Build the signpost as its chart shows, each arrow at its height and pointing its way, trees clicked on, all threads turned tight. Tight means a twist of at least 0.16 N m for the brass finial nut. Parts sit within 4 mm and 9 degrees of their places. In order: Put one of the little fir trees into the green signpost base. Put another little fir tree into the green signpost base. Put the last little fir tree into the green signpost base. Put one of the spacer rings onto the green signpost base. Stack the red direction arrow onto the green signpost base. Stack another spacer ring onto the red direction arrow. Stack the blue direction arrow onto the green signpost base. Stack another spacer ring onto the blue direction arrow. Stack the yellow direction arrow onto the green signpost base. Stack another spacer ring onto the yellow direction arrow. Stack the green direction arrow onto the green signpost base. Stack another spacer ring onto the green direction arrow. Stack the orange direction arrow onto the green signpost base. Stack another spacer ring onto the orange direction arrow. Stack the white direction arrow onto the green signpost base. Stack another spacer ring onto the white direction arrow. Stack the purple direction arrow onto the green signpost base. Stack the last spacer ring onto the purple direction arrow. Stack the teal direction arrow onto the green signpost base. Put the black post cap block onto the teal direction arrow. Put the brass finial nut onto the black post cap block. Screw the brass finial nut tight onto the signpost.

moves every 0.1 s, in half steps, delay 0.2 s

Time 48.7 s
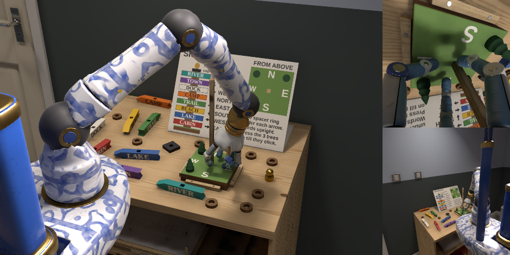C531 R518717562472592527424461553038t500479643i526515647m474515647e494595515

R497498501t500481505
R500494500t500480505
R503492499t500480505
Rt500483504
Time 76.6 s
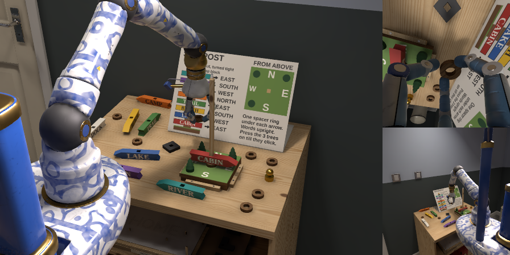C531 R501695596500600502555498583030t500479644i523510645m478509645e454587545

R506396473501490498500
R509396473501492498500
R509396471500490500500
R511396467500490500500
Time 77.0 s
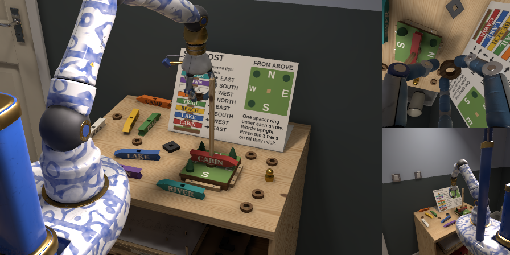C531 R502672590501600504549496587030t500479644i523510645m478509645e450574534

R514400462500492500500
R517404457500492500500
R521410446501490498500
R522420437501490498500
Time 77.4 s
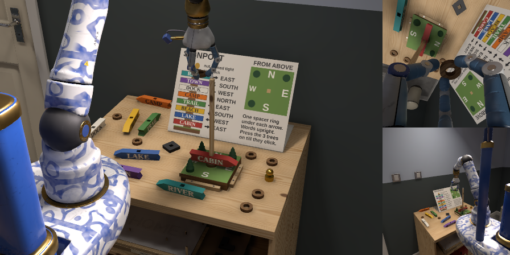C531 R504649583501600505543495590030t500479644i523510645m478509645e447567523

R522438432500494500500
R521462434500496500500
R518488448
R511504465
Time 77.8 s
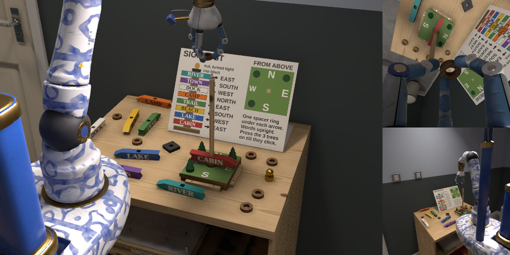C531 R508632570502600507537493593030t500479644i523510645m478509645e446561512

R505506482
hold
hold
hold
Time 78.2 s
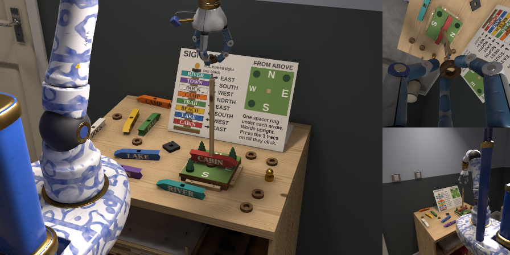C531 R511631561502600507536493593030t500479644i523510645m478509645e445560508

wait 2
R501508503
R502520505
R502528505
R501532503499500502500
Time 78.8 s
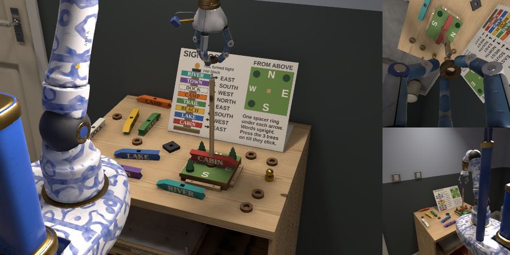C531 R511631561502600507536493593030t500479644i523510645m478509645e445560508

R500538500
R500540500
R500538500
R500538500501500498500e499502511
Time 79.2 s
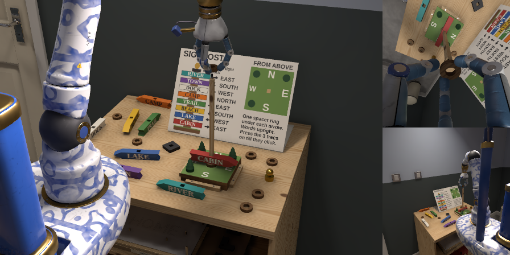C531 R511639562501600506536494593030t500479644i523510645m478509645e447561510

R499542497509500496500e492496498
R497544496518500492500
R498544495526500490500
R497546496534500489500
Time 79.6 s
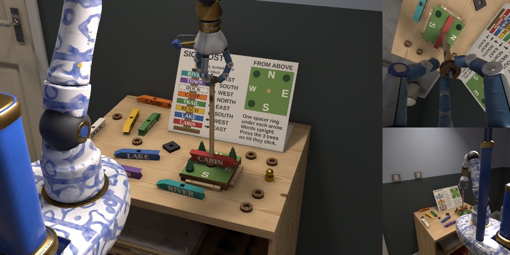C531 R511648562502600509536491593030t500479644i523510645m478509645e446561511

R497552496535500487500
R497558496533500486500
R499574497521500491500
R499592497
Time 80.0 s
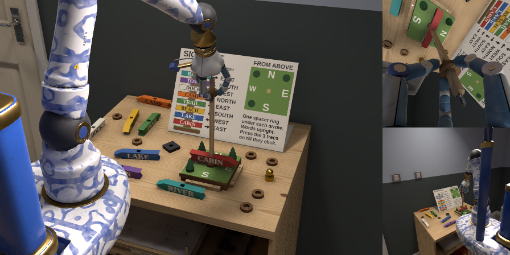C531 R511659562510594531535467588030t500479644i523510645m478509645e445559505

R500602500
R500604500
R498602499
R500602500e584546513
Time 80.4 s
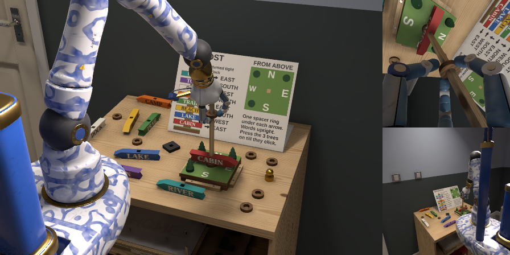C531 R512678562514591539534458584030t500479644i523510645m478509645e453562509

R500596500e588550503
R497586501e577550506
R500562500t500497501i495500499m505501499e545540518
R500538500t500492502i501504500m499504500e518526526
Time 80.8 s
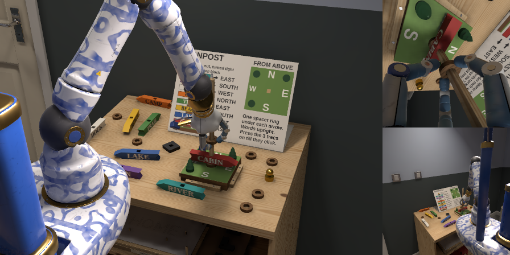C531 R512700562514591540534458584030t500479644i523510645m478509645e471572513

R499516502t500489502i505506501m494506501e505512516
R501504503501500498500t500491502i506506501m494506501e501504507
Rm494505501
Rm498502501
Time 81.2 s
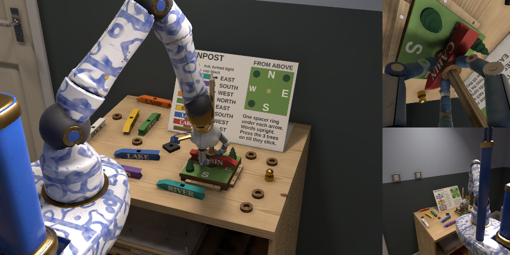C531 R512710562514591540534458584039t500472645i524513645m476513645e477578516

hold
hold
R495490488
R489480475
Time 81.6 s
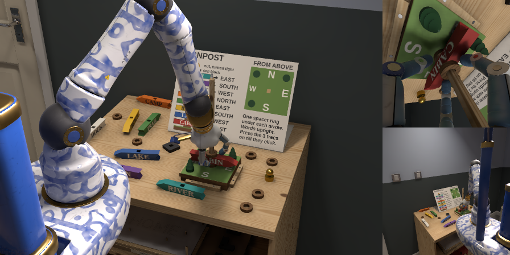C531 R512710562515590540533457584050t500468647i529517646m471517647e477578517

R476470461499498502500
R464466457495498504500t500497500i502501500m498501500
R458470469494496506500
R454478488492494507500t500498500m499501500
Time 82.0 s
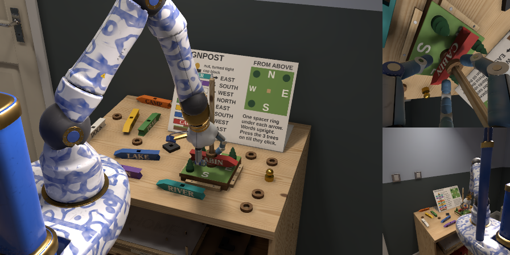C531 R508705556514591540533458584050t500467647i529517646m471517647e474574513

R449484501488492509500
R444488510486492513500
R429492520482490515500
R418494532481486517500
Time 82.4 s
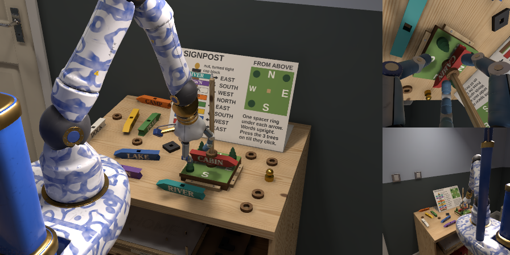C531 R497700553507594534531466589054t500465647i531518646m470518647e467568509

R414496546480486519500
R417500559478486519500
R425504572478484519500
R435506583479484520500
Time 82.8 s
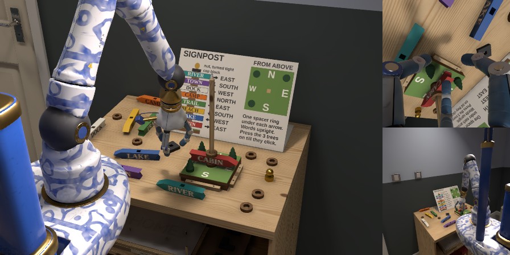C531 R479699561492598520526483595054t500465647i531518646m470518647e453567520

R447508585481486521500
R457514581484488521500
R468524565491492516500
R480532544497494510500
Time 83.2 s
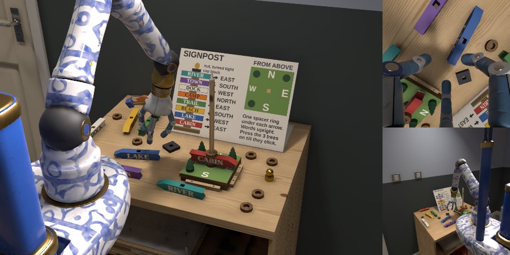C531 R465700578476597502515502599054t500465647i531518646m470518647e446575536

R490534522499498506500
R495532509
R499518502
R500504500
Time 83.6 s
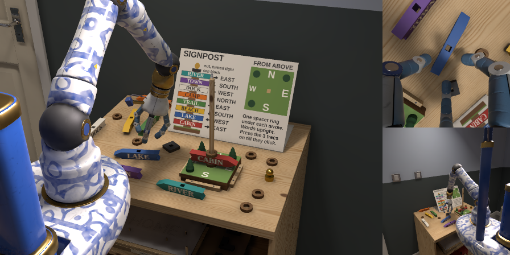C531 R460707586469595497511507599054t500465647i531518646m470518647e448584546

R500500500
hold
R500502500
R500512500
R502526501
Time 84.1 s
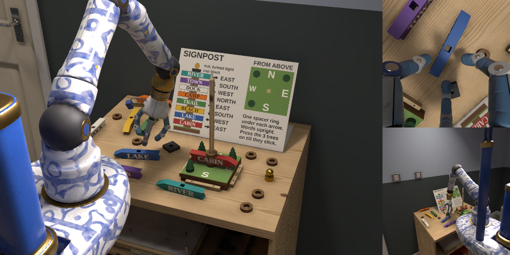C531 R460709586469595497512507599054t500465647i531518646m470518647e449586547

R502540501
R500546500
R501542498501500498500
R500534500t500503500i498499500m503498500e501522514
